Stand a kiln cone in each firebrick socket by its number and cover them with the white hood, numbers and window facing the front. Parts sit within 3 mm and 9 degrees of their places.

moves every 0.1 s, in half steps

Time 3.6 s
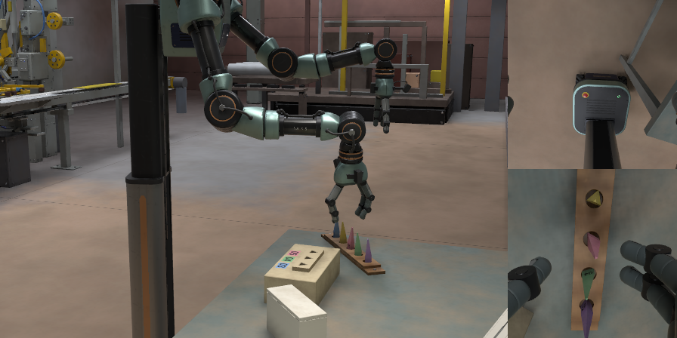C512 R564615665503599515592491538053t500459646i512529647m488529647e483547666 L602570768500600500497500400126t500575645i512426647m488426647e524524784

R498520502t500511500i500489500m500489500
Rt500512500i500494500m500494500
Rt500512500i500495500m500495500
Rt500513500
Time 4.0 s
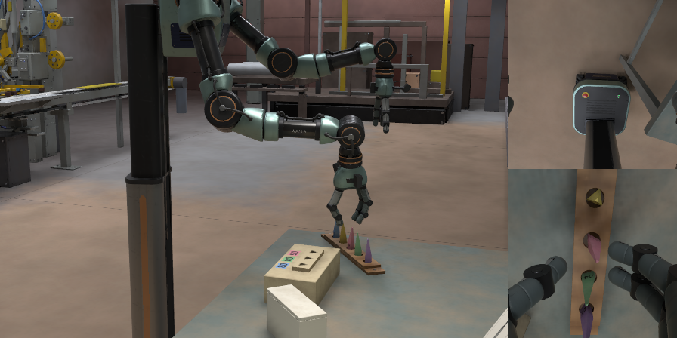C512 R564617665504599515592491539031t500472646i512520647m488520647e483547666 L602570768500600500497500400126t500575645i512426647m488426647e524524784

Rt500504499i500495499m500495499
Rt500513495i500489496m500489496
Rt500504499i500498499m500498499
R497496504t500502501i500503501m500503501
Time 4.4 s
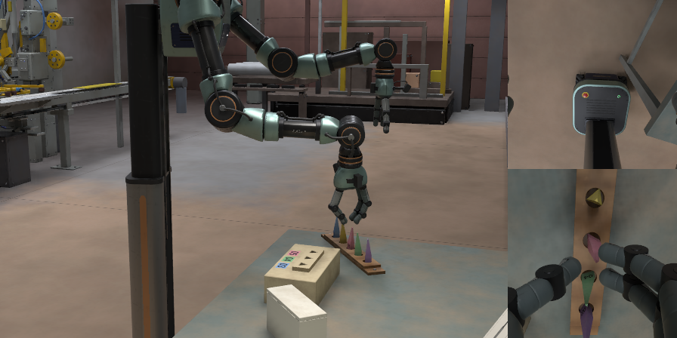C512 R564617665504599515592491539015t500482644i512514645m488514645e483547666 L602570768500600500497500400126t500575645i512426647m488426647e525524784

hold
hold
hold
R498516502500506500500
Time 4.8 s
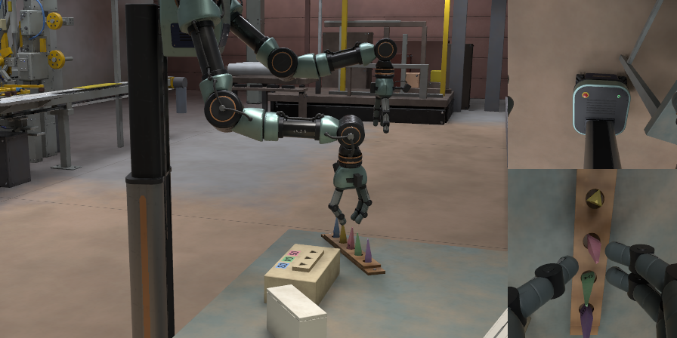C512 R564617665504599515592491538022t500480646i512518647m488518647e483547666 L602570768500600500497500400126t500575645i512426647m488426647e524524784

R499534504500510500500t500504500i500497500m500497500
R499550504500508500500t500503499i500498499m500498499
R500554502t500503500i500497500m500497500
R498548502t500505500i500495500m500495500
